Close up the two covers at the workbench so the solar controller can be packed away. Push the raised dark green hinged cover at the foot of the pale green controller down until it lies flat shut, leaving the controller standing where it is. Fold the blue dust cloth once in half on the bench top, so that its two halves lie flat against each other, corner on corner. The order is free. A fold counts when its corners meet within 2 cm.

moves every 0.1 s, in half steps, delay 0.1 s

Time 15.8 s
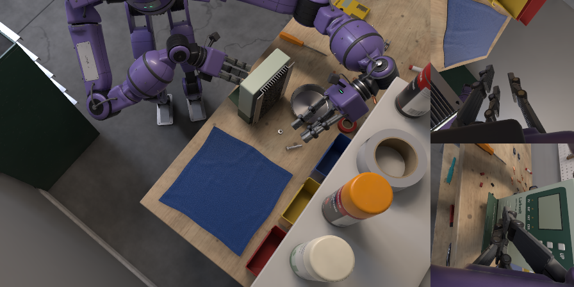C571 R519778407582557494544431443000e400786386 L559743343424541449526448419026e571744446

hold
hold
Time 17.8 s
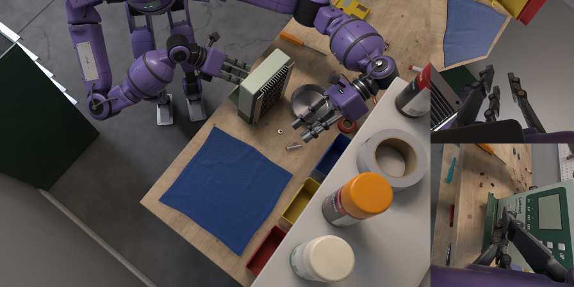C571 R519778407582557494544431443000e400786386 L559743343424541449526448419026e571744446

R497514501
R496530505
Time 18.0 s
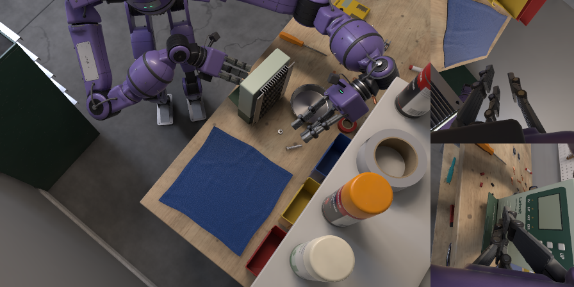C571 R519778407582557494544431443000e400786386 L559743343424541449526448419026e571744446

R493542506500502500500
R493548508
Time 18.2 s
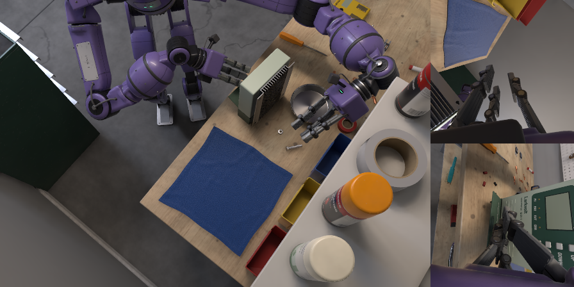C571 R518782408582557494544431443000e399788387 L559743343424541449526448419026e571744446

R494548504
R497544501
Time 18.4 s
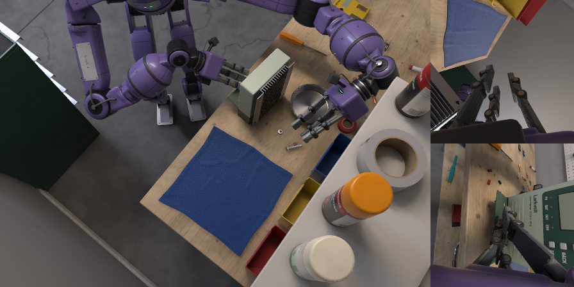C571 R517788408582557494544431443000e397792389 L559743343424541449526448419026e571744446

R504540495
R510538491499500502500
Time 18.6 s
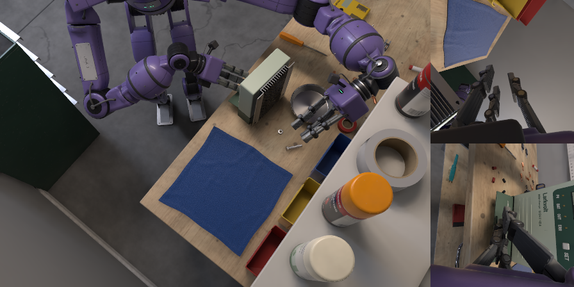C571 R517793408582557494544431443000e394795391 L559743343424541449526448419026e571744446

R514532486
R519524484
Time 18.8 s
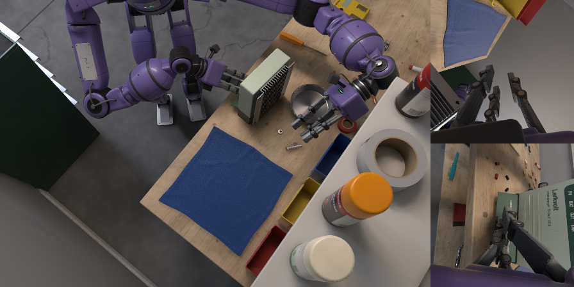C571 R518796407582557494544431443000e394796392 L559743343424541449526448419026e571744446

R517516483
R514508486
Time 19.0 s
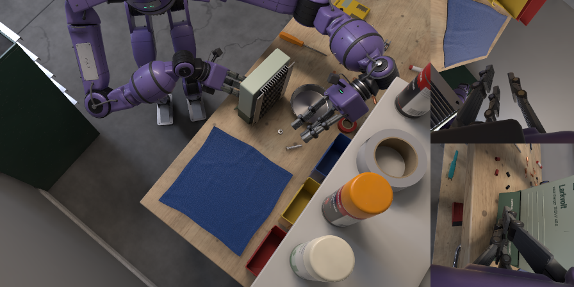C571 R521799405581558494544431443000e394796392 L559743343424541449526448419026e571744446

R511504489
R509502493
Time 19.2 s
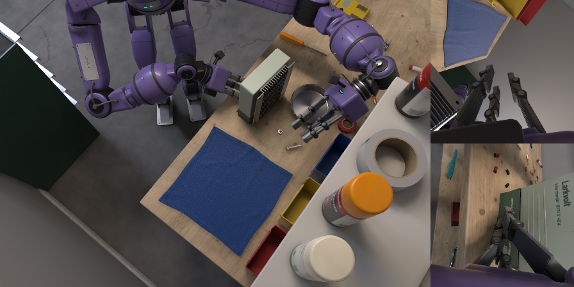C571 R522799404581558494544431443000e395796392 L559743343424541449526448419026e571744446

R506502496
hold
